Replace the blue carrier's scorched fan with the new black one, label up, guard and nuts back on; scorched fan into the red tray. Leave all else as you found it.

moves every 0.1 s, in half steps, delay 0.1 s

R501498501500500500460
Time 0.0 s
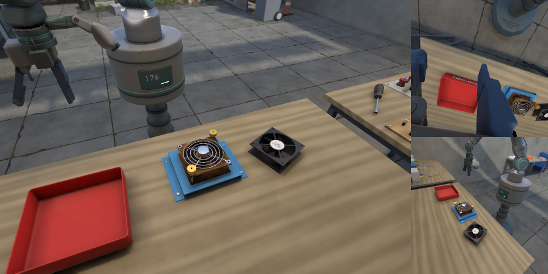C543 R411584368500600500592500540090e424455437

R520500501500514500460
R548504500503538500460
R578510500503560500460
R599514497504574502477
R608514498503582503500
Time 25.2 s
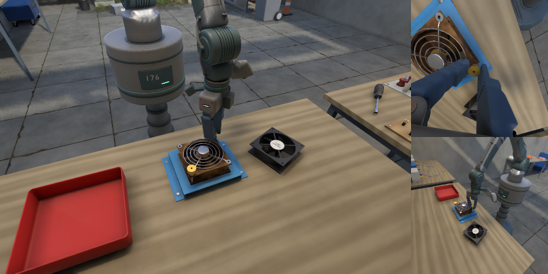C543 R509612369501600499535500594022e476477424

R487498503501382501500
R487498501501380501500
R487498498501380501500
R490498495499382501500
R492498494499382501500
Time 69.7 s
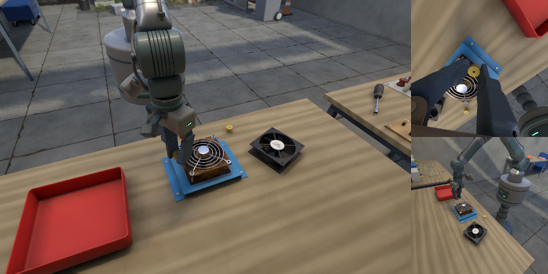C543 R481606340501600499432502573022e460482412

R446500545501600501500
R446498545501600501500
R446498545500600500500
R448502544500600500500
R449508542501600499500
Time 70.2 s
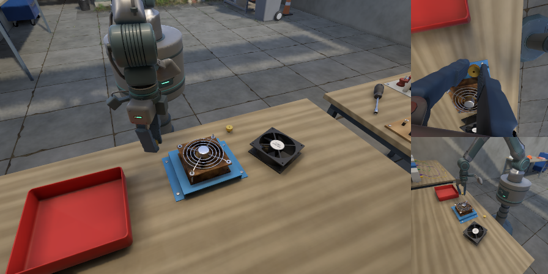C543 R467606352500600499519501598022e453474417

R454516541501598499500
R461534535501598501500
R472550525501598501500
R486558515500594500500
R495556507499582501500
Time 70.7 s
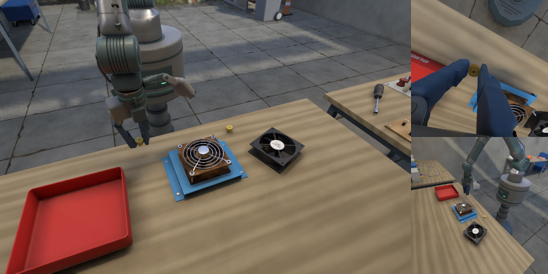C543 R456616360500600501590500544022e447473416

R500548503499550501500
R501536501499520499500
R501524501
R501518504
R500512503
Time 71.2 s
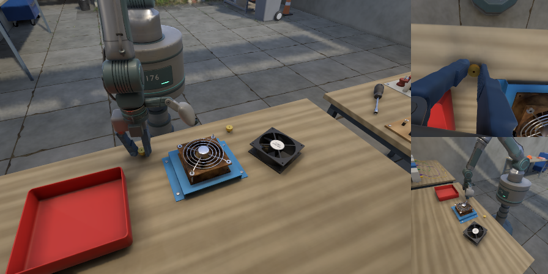C543 R456627360500600500599500513022e448481410

R500508503
hold
hold
R501500501500500500516
hold
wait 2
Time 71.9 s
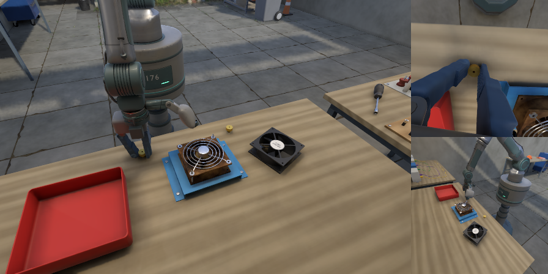C543 R456628360500600500599500513025e448482409

hold
hold
R503496503
R505496503
R505486503
R503466503
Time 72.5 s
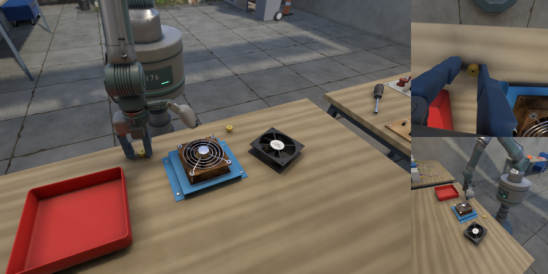C543 R457629360500600500599500513038e448483409

R508446501493498501500
R522436494477490501500
R537428491465488497500
R547418490458494492500
R560418487455496486500
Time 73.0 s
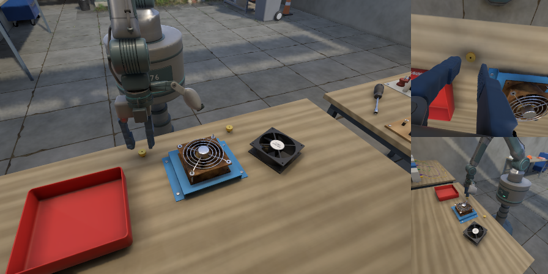C543 R461615359501599485598501519038e450471419

R582430484456496480500
R598452480457494479500
R610476480460492479500
R613490483464488478500
R603498486470482478500
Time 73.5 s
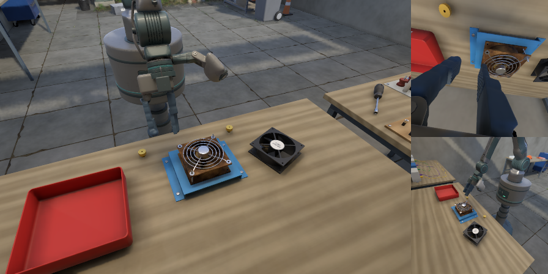C543 R484600354518584449597494524038e457462430

R587500490474480480500
R571502490478482485500
R549502494485486489500
R521502500
hold
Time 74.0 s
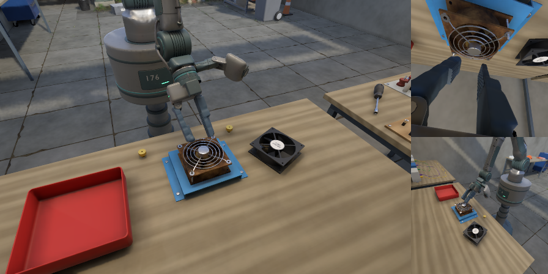C543 R505600351538568437591487540038e465469425

R499498501
hold
R500508497499500499500
R499522490
R498532486
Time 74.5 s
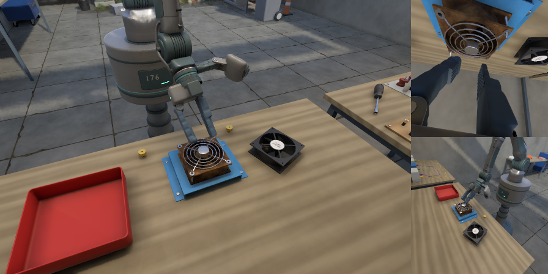C543 R506601351539566436590486541038e466470424

R498530489
R501522492
R502520496
R501514499
hold
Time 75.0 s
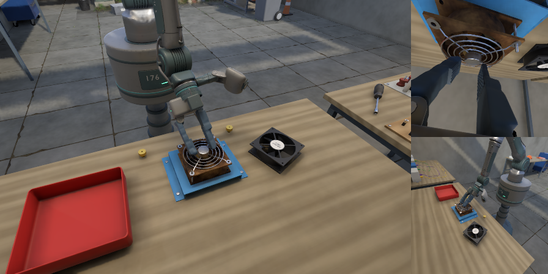C543 R506609347539566436590486541038e467477419

hold
R497500500501500499484
R494500500
hold
R499498501
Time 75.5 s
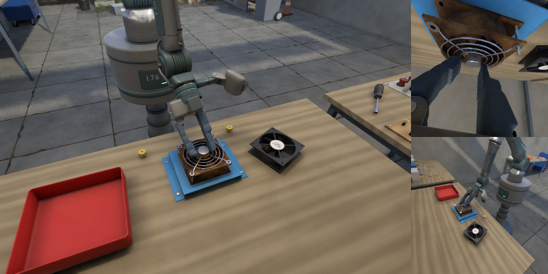C543 R506609347539566436590486541034e467477418

R499484501
R501468501
R509460508499498499492
R520466517499496499500
R546480534500490500500
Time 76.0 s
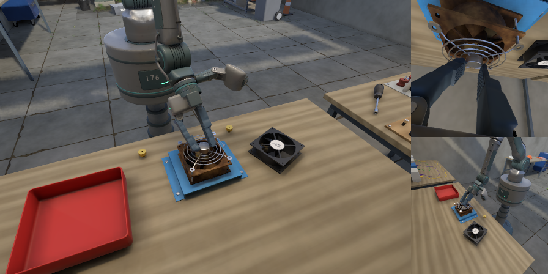C543 R506604347540566437590485542029e466474421

R571490550500484500500
R583496560500482500500
R586498563500482500500
R588498563500480500500
R588498563500480500500
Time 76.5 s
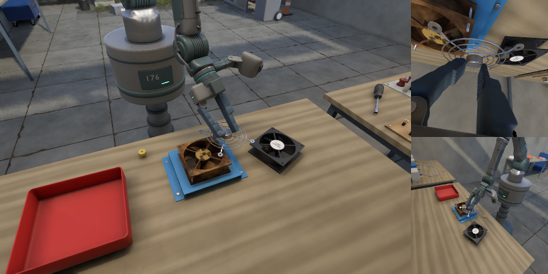C543 R524602360548566442584486553029e475471428

R586498563500480500500
R586496563501482499500
R586496563500482497500
R588496563499480499500
R587498565500480500500
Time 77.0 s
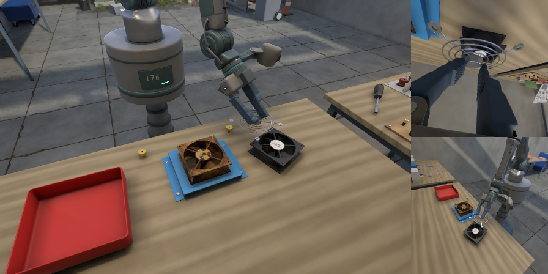C543 R548602376557566451574486566029e486472436

R586496563501480499500
R584496562501480499500
R584496562499480499500
R583500563500482500500
R580504560501482499500
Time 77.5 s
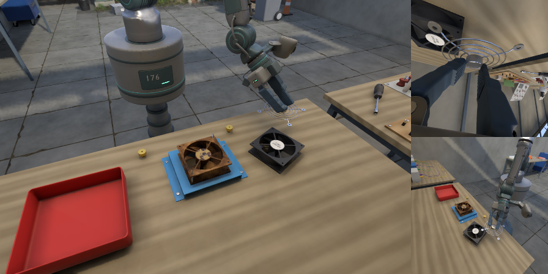C543 R573602393564566462561486578029e497474444

R568522549501484499500
R547542538499488499500
R524558521499494499500
R507564507
R499556501
